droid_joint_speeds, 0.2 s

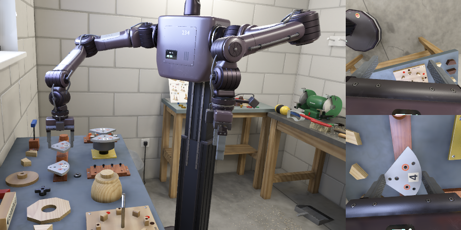R joints 71 53 -100 80 -63 -7 62, 487 -337 82, 0 0 -100, -81 58 0, 78. L joints 120 68 -133 105 -73 6 66, 440 380 253, 0 0 -100, 84 54 0, 110. Torso joints 915. Base. Camera 1192 745 552, -79 -56 -25, -59 80 7

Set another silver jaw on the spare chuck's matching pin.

[0.17, 0.43, 0.16, 0.84, -0.35, -0.16, 0.37, 0.38, 0.00, 0.00, 0.00, 0.00, 0.00, 0.00, 0.00, 0.00, 0.000, 0.000, 0.000, 0.00]
